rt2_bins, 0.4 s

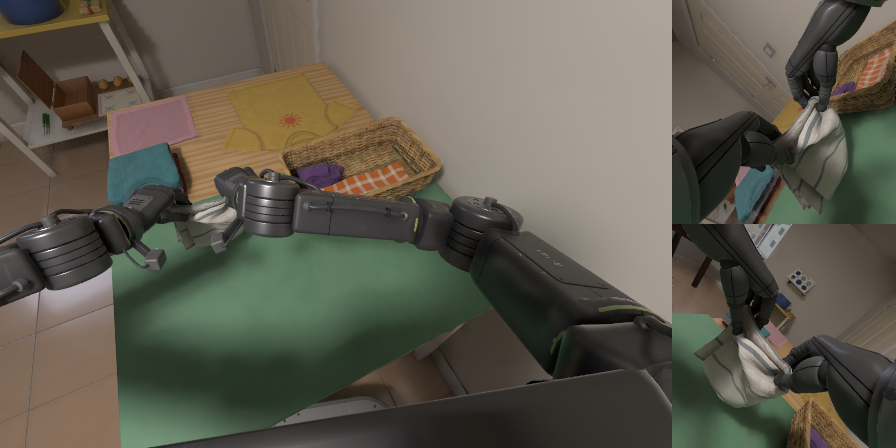R 501 129 972, 30 18 -94, 80 48 35, 0, tips 14 41 104, 18 55 105, 4 53 106, -11 48 102, -23 50 92. L 483 220 973, 33 -10 -94, -90 28 -35, 2, tips 13 -39 105, 18 -54 106, 3 -53 106, -10 -45 102, -23 -46 92. Base. Head -8 55. Camera 124 -8 1413, 57 -8 -82, -14 -99 0

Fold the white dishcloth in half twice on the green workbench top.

0 120 126 90 121 139 128 253 128 128 128 128 128 128 128 128 128 128 128 128 128 128 128 120 125 89 133 139 128 255 128 128 128 128 128 128 128 128 128 128 128 128 128 128 128 128 128 128 128 128
